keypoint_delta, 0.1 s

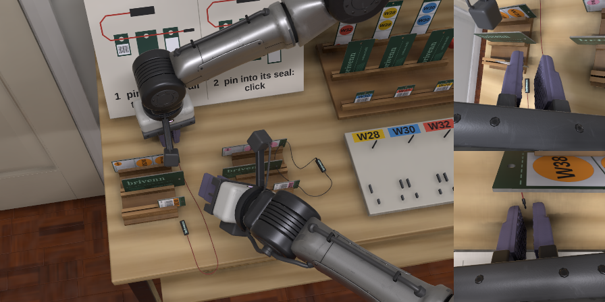R -96 872 490, 0 100 0, -93 0 -36, 12. L -8 789 345, -57 59 57, 77 62 14, 16. Base. Camera 884, 1 89 46, 100 -2 0

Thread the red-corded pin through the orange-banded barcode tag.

R500501500491500496510500504 L500500500
